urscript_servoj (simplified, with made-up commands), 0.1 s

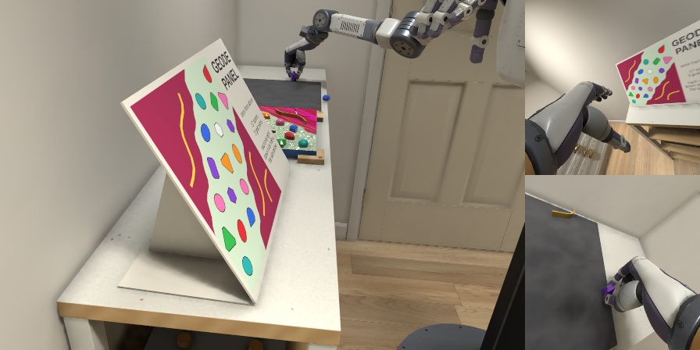R joints -29 54 70 50 51 -55 -11, 147 -907 884, 2 -3 -100, 47 -88 3, 5, tips 15 32 124, 16 61 125, 7 44 73, -10 41 65, -21 39 58. L joints 125 17 -97 143 -113 99 -54, 381 22 1162, 34 0 -94, -94 -2 -34, 96, tips 15 12 123, 21 -106 124, 4 -106 125, -13 -107 122, -28 -104 102. Torso joints 740. Base. Camera 832 470 1257, -34 -82 -45, -93 37 2
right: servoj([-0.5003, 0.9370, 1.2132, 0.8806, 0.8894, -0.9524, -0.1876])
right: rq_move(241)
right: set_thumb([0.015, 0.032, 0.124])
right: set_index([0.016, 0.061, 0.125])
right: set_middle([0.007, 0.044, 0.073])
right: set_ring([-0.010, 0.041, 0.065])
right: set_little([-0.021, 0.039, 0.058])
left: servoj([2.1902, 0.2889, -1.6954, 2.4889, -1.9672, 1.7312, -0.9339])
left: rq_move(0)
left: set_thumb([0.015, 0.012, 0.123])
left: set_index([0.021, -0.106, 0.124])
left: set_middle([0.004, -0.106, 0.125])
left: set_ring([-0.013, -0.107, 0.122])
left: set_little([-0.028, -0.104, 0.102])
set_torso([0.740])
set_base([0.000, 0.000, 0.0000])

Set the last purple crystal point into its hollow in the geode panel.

right: servoj([-0.5136, 0.9374, 1.2270, 0.9004, 0.8870, -0.9688, -0.1765])
right: rq_move(255)
right: set_thumb([0.016, 0.043, 0.121])
right: set_index([0.017, 0.051, 0.122])
right: set_middle([0.007, 0.044, 0.070])
right: set_ring([-0.010, 0.041, 0.062])
right: set_little([-0.020, 0.039, 0.055])
set_base([0.000, 0.000, -0.0005])
